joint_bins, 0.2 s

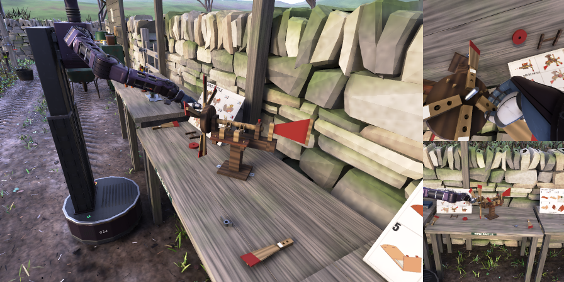R joints 49 66 -69 70 23 -25 -75, 587 -548 257, 73 -68 -1, 33 37 -87, 12, tips 11 26 104, 19 51 105, 4 51 105, -8 36 47, -18 35 43. Torso joints 807. Base. Camera 266 -1545 617, 31 84 -44, 94 -33 3

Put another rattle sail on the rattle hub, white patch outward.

128 129 128 127 131 132 128 0 128 128 128 128 128 128 128 128 128 128 128 128 128 128 128 128 128 128 128
